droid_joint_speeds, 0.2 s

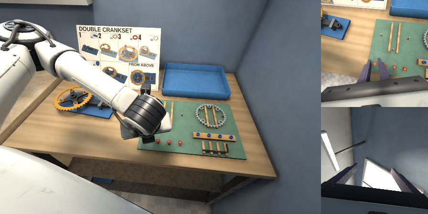R joints 167 -6 145 8 91 58 -124, 385 -15 1883, 63 71 32, 44 2 -90, 128. L joints 93 37 -107 135 -116 95 134, 371 179 920, 34 23 -91, 56 -83 0, 24. Torso joints 391. Base. Head 22 48. Camera 143 30 1358, 62 26 -74, 38 -92 0

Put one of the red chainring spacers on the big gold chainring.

[0.00, 0.00, 0.00, -0.01, 0.00, 0.00, 0.00, 0.00, -0.13, -0.01, -0.11, -0.04, -0.20, -0.06, 0.01, 0.81, 0.000, 0.000, 0.000, 0.00, 0.00, 0.00]
